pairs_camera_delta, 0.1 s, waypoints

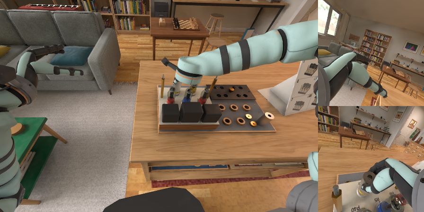R 84 -114 561, -34 31 88, 66 -59 47, 30, tips 13 17 104, 18 60 105, 3 61 105. L -234 -119 326, 61 -36 70, 67 71 -22, 81, tips 13 10 103, 18 -89 104, 3 -89 105. Base. Camera 513, 3 -62 -78

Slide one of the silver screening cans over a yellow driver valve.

R: position x=+0 y=+9 z=+12 rotation rx=+0.0 ry=-0.1 rz=+0.0 grip=-14 thumb thumb_x=+1 thumb_y=+13 thumb_z=-3 index index_x=+0 index_y=-8 index_z=-2 middle middle_x=+0 middle_y=-3 middle_z=-1 | L: position x=+0 y=+0 z=+0 rotation rx=+0.1 ry=+0.0 rz=+0.0 | base forward=+0 left=+0 turn_left=+0.0
